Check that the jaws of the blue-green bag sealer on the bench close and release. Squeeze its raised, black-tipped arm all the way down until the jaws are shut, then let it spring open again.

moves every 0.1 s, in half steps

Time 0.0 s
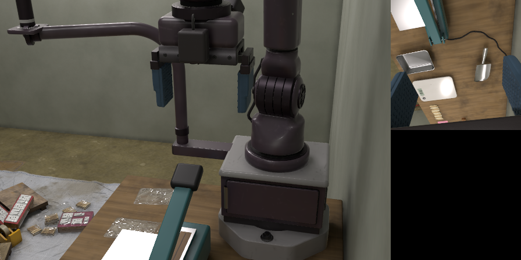C525 R499558391500600500596500473094e534505457

R500500500500500500460
R495510515503500499460
R489526539508500497460
R484542561511500496460
R480552574513500495460
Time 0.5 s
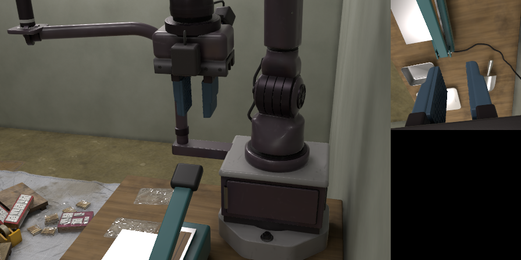C525 R497565400502600506596499473014e535505459

R480558579516500494475
R480560579516500494500
R483562578516500494500
R485566574516500494500
R486570570516500494500
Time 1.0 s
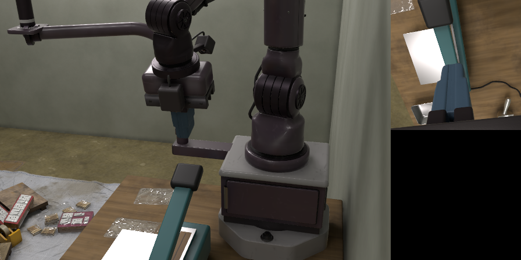C525 R492582422509598521596497473000e536505462

R488572567516500494500
R492570558515500496500
R497566547512500497500
R500554535511500496500
R501540522508500497500
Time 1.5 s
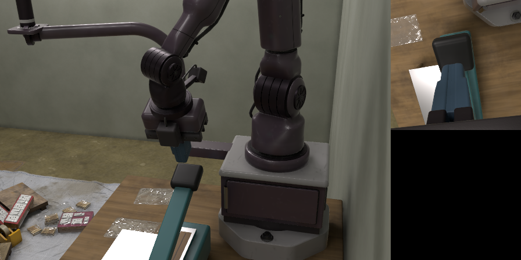C525 R490600435513594532596496472000e530506455

R502524510504500500500
R501510503
hold
hold
R500502500
R502512505503500499500
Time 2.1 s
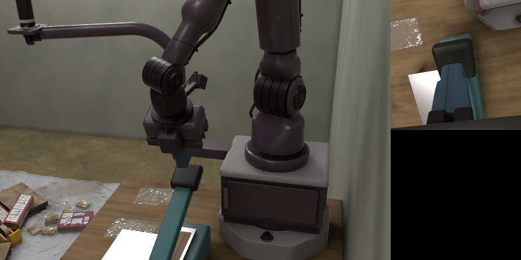C525 R491602436513593533596497472000e528506453

R502526510
R503532512
R503534512
R503544517502500501500
R504556519
